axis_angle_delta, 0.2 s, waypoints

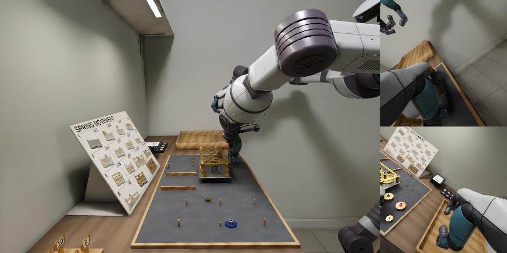R 639 -470 211, 0 0 -100, 100 9 0, 18, tips 24 31 133, 26 85 135, 9 54 93. L 620 -191 8, 0 0 -100, 8 100 0, 8, tips 25 -37 132, 26 -77 134, 9 -54 86. Base. Camera 794 851 357, 3 -99 -16, -100 -2 -3

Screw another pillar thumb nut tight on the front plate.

right position: 0.0 0.0 0.0; gripper: 1.9; thumb: 0.0 0.0 0.0; index: -0.1 0.1 0.0; middle: 0.0 0.0 0.0
left position: 0.0 0.0 0.0; gripper: 0.0; thumb: 0.0 -0.6 -0.1; index: 0.1 0.6 -0.2; middle: 0.0 0.0 -0.4
base: 0.0 0.0 0.0
